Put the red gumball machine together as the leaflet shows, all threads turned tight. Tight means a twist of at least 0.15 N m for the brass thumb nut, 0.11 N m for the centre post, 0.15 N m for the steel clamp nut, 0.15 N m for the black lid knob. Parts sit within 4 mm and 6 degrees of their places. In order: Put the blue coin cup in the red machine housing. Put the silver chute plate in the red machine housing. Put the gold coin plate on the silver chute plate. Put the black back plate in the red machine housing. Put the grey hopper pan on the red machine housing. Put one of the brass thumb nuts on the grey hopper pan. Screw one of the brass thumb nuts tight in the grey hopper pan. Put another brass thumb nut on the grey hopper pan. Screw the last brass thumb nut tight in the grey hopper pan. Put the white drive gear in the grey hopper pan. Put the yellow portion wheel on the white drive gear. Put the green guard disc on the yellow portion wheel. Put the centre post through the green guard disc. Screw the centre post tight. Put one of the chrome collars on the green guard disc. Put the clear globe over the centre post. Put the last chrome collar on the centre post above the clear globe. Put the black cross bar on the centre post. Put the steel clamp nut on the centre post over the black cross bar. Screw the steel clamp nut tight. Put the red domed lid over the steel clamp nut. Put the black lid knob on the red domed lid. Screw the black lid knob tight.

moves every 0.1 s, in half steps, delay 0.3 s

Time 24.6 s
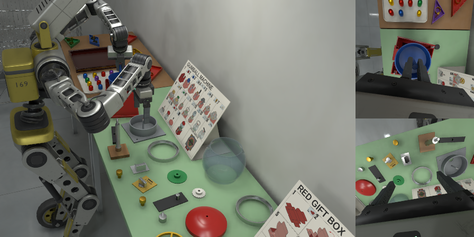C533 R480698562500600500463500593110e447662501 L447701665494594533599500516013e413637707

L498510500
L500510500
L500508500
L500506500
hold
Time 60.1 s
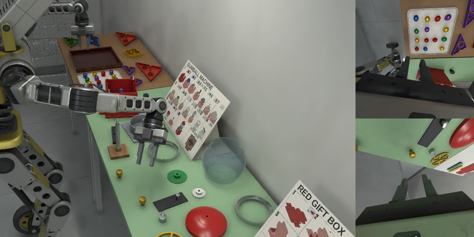C533 R488721510483568429595493470038e440658516 L394699715500600500599500513026e324656724

R504502497500498502500
hold
hold
R500500500 B502500500
B510500500
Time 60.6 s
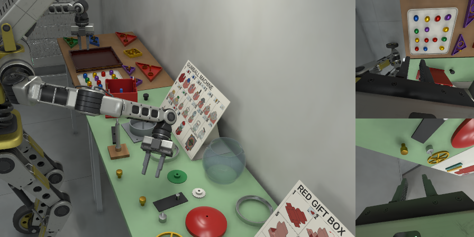C533 R492723503479564426596500472038e441660519 L394699715500600500599500513026e324656724

B524500500
B539500500
B548500500
B551500500
B546500499
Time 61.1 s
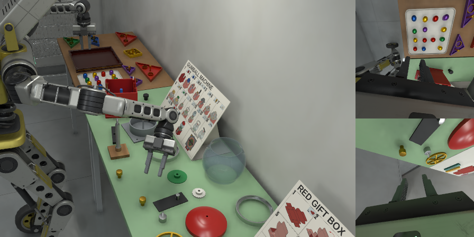C533 R498723506479565426596500473038e450660522 L400699717500600500599500513026e332656728

B534500499
B517500500
hold
hold
hold
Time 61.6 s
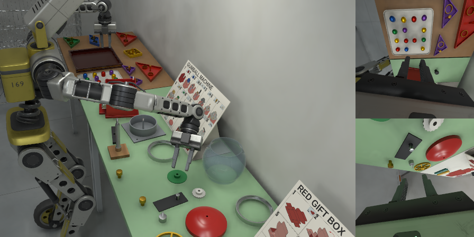C533 R520724515479564426596500472038e470660530 L423699726500600500599500512026e352656736

hold
hold
hold
R500518500
R500540500
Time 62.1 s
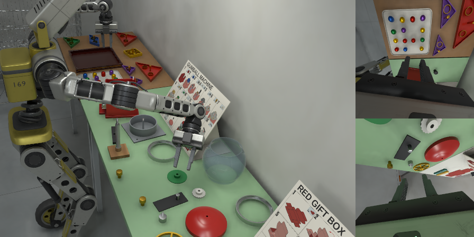C533 R519723514479564426596500472038e469660530 L422699726500600500599500512026e352656736

R500558500
R500566500e507544513 Le500500500
R500564502e505546513
R500554500
R500538500500498500500
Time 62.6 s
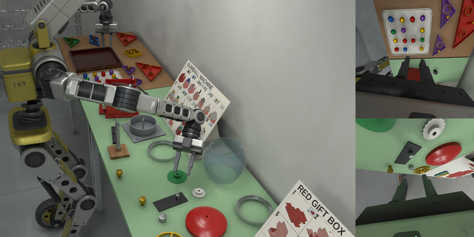C533 R519733514479564426596500472038e470667533 L422699726500600500599500512026e352656736

R500526500
R500514500
hold
hold
hold
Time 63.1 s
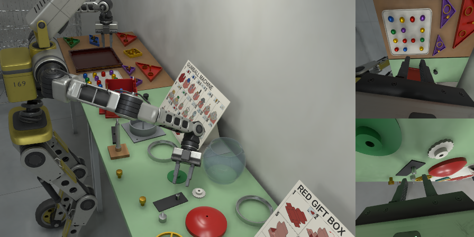C533 R519744514479564426596500473038e471674535 L422699726500600500599500512026e352656736

hold
hold
hold
R498500498
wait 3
R496510489
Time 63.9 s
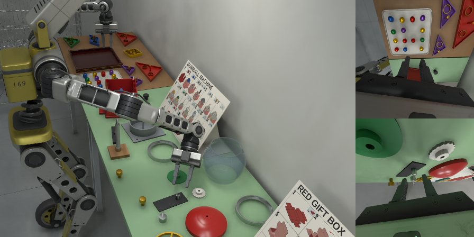C533 R519744514479564426596500473038e471674535 L422699726500600500599500512026e352656736

R491520475
R490526469
R492526471e491520484
R493520477e491522484
R495514483e494510491
hold
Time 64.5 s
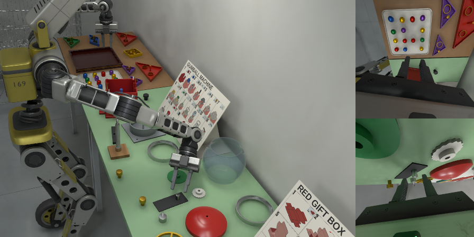C533 R518749509479564426596500473038e470676532 L422699726500600500599500512026e352656736

R500502498
hold
hold
R500500500500500500462
hold
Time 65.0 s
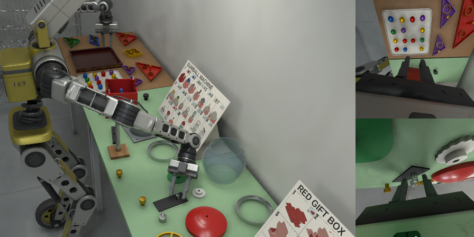C533 R517751506479564426596500473038e469678531 L422699726500600500599500512026e352655736

hold
hold
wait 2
R500480500
R500456500
R498432500
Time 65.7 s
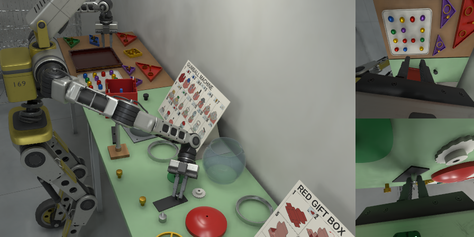C533 R517751506479564426596500473014e469678531 L422699726500600500599500512026e352655736

R498416502500500502500
R495406515505498507500
R489410535511494514500
R480434563521486524500
R473462589529480533500
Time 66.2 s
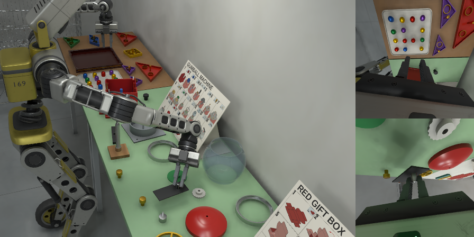C533 R516732508479565427597502474014e466667524 L422699726500600500599500512026e352655736

R469476602534478538500
R468480606536476538500
R468482608538476535500e512478528
R466480609540474535500e512476530
R468480608541474533500e512480532
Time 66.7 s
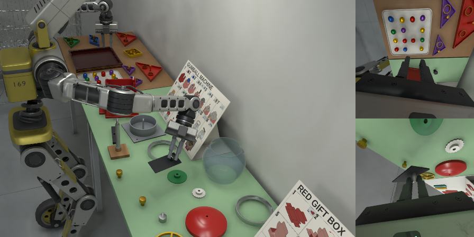C533 R509721531470576442594535497014e467661525 L422699726500600500599500512026e352655736

R468480606543474530500e510480531
R468480608542472528500e511486533
R466480609544472526500e511484535
R466480607544472526500e509486535
R468478606545472524500
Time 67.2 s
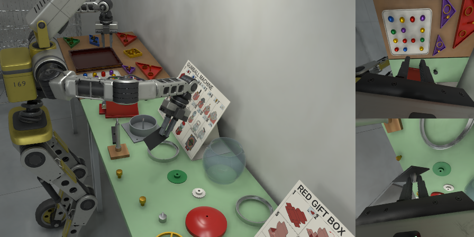C533 R500715560459583463575554538014e470655533 L422699726500600500599500512026e352656736

R470478608547472519500
R468478608547472519500
R468476606548472517500
R468476606548472515500
R468476606549472513500e508508541
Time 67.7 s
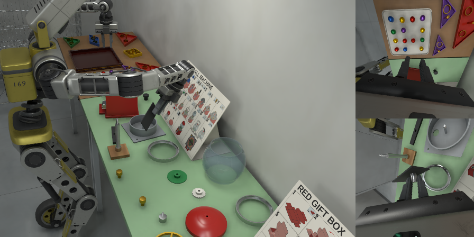C533 R491709590447584487548542577014e473655543 L422699726500600500599500512026e352656736

R468476606549474511500
R470474606551474508500
R470476606551474508500
R470476606552476506500
R468476606552478504500
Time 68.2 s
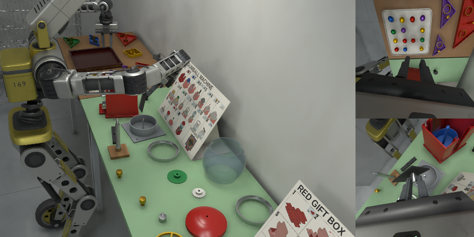C533 R482702619438578510521504598014e475659555 L422699726500600500599500512026e352656736

R468478606553478502500e498514549
R468482606553478500500e494518554
R471490600551480498500e494532554
R475498591547484499500e492536555
R479502578540488498500e489532545
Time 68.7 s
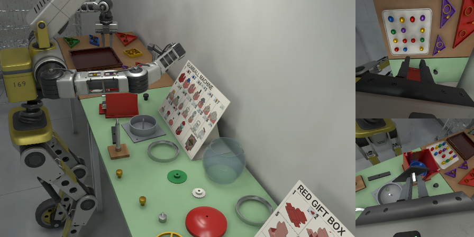C533 R473696649431566531499456590014e475664569 L422699726500600500599500512026e352656736

R483506560532490498500e489526537
R490514533518494497500
R496522511506500499500
R500512502
R502506500500500500500
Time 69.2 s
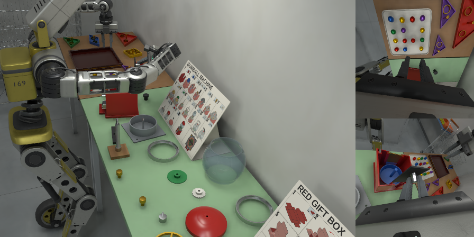C533 R468697667428554543489430570014e472672581 L422699726500600500599500512026e352655736

hold
hold
hold
hold
R500502498500498500500
R500506498
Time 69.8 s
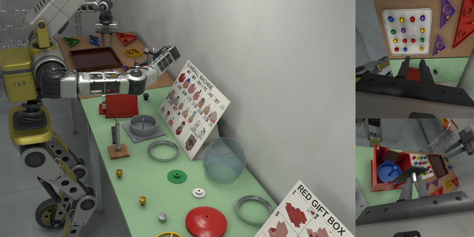C533 R468699668428554543489429570014e472673581 L422699726500600500599500512026e352655736

R500508500
R500508500
R500508500
R502508500
R502508500
R500508500
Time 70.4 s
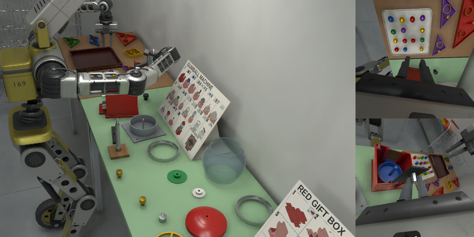C533 R468701667428554543488429570014e472674581 L422699726500600500599500512026e352655736

hold
hold
hold
R502520498
R502540498
R502550498
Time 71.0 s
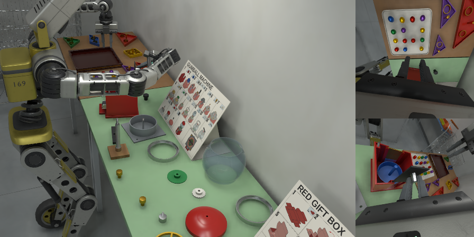C533 R468702668428554543489429569014e472675581 L422699726500600500599500512026e352655736

R502552498
R501554496
R503554495
R503556495496498499500
R503556495
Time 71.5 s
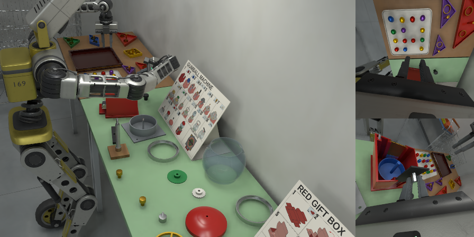C533 R468713668428554543489429569014e471681582 L422699726500600500599500512026e352655736

R503554495
R503550495
R505540495
R505528495
R505514495
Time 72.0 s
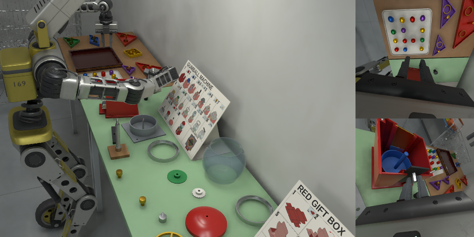C533 R467727668427554543489430570014e468687585 L422699726500600500599500512026e352655736

hold
hold
R500500500500500500500
hold
hold
